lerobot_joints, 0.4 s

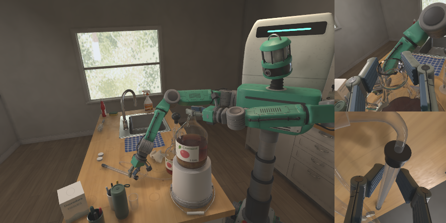R joints 103 47 30 69 -96 -40 -47, 612 -637 961, 29 -37 -88, 93 -10 35, 21. L joints 109 -5 76 72 36 -23 75, 474 -308 1393, -10 -99 -5, -100 10 0, 33. Torso joints 479. Base. Camera 1195 82 1709, -75 -55 -36, -58 82 -5
{"right_j1.pos": 103.3, "right_j2.pos": 47.4, "right_j3.pos": 30.3, "right_j4.pos": 69.2, "right_j5.pos": -95.7, "right_j6.pos": -39.7, "right_j7.pos": -47.4, "right_grip.pos": 18, "left_j1.pos": 109.1, "left_j2.pos": -5.2, "left_j3.pos": 76.2, "left_j4.pos": 71.6, "left_j5.pos": 35.7, "left_j6.pos": -23.2, "left_j7.pos": 75.1, "left_grip.pos": 28, "t1.pos": 479.4, "forward.pos": 0.0, "left.pos": 0.0, "turn_left.pos": 0.0}

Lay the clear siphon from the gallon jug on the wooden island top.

{"right_j1.pos": 97.4, "right_j2.pos": 40.7, "right_j3.pos": 27.4, "right_j4.pos": 64.5, "right_j5.pos": -98.0, "right_j6.pos": -40.3, "right_j7.pos": -42.5, "right_grip.pos": 0, "left_j1.pos": 109.2, "left_j2.pos": -5.2, "left_j3.pos": 76.1, "left_j4.pos": 71.7, "left_j5.pos": 35.7, "left_j6.pos": -23.2, "left_j7.pos": 75.2, "left_grip.pos": 20, "t1.pos": 479.3, "forward.pos": 0.0, "left.pos": 0.1, "turn_left.pos": 0.0}
